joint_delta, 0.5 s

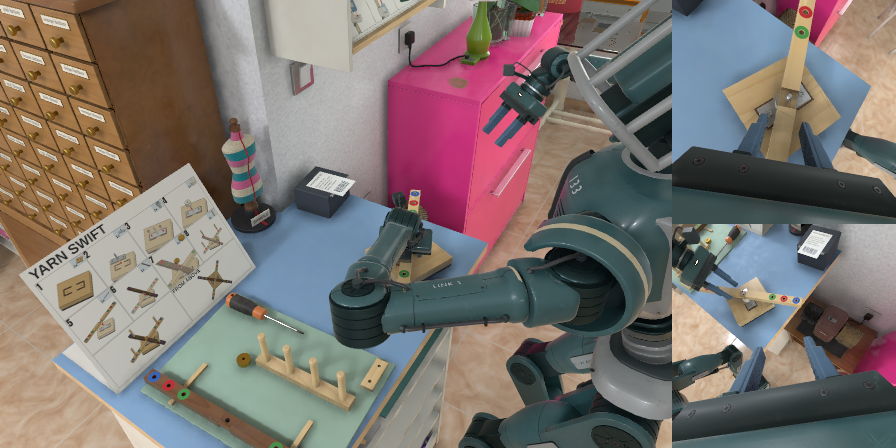R joints 63 85 -48 127 -75 64 -13, 401 -247 238, 38 52 -77, 81 -59 0, 55. L joints 88 48 -105 119 -107 44 15, 433 76 76, 26 -49 -83, -88 -48 1, 44. Torso joints 361. Base. Camera -50 834 909, 52 -57 -64, -77 -64 -6

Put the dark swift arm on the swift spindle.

R497501498501498496498500 L561614519567540546514506 T502 B500500500
